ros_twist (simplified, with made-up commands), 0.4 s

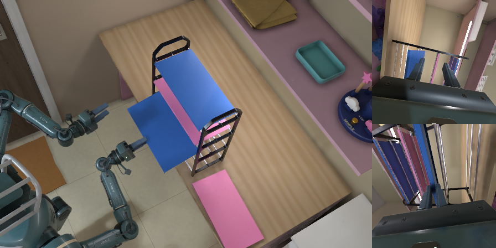R 622 -54 161, 94 -25 23, 22 -7 -97, 10. L 565 134 259, 100 2 -6, 6 0 100, 45. Base. Camera 102 -654 1728, 40 30 -87, 71 -70 8

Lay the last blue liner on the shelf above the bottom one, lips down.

right_twist: {linear: {x: 0.186, y: -0.048, z: 0.015}, angular: {x: 0.05, y: 0.16, z: -0.01}}
right_gripper: {position: 0.000}
left_twist: {linear: {x: 0.000, y: 0.000, z: 0.000}, angular: {x: 0.00, y: 0.00, z: 0.00}}
left_gripper: {position: 0.045}
cmd_vel: {linear: {x: 0.000, y: 0.000}, angular: {z: 0.000}}
